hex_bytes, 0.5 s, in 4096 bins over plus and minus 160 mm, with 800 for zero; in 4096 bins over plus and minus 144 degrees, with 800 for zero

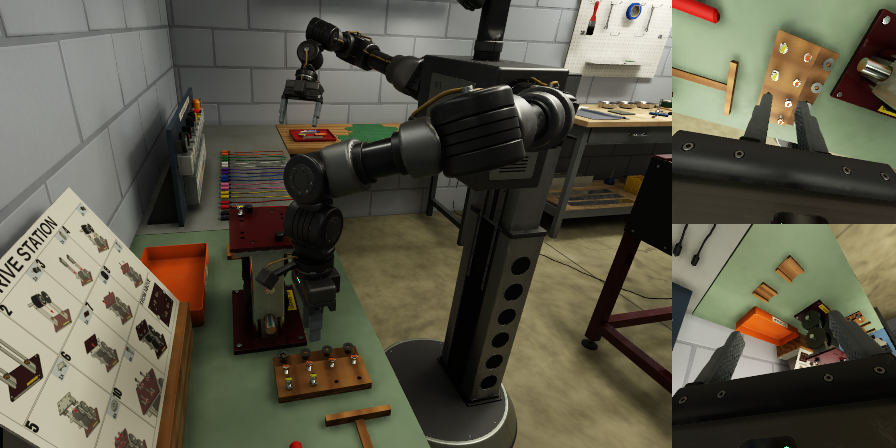R -107 271 1297, -15 88 -45, 95 0 -31, 100. L -23 491 589, 0 100 0, -34 0 94, 28. Camera 1394, 2 43 90, 100 -4 0

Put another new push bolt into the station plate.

80080080080080080018281277DAFE802806711BEB
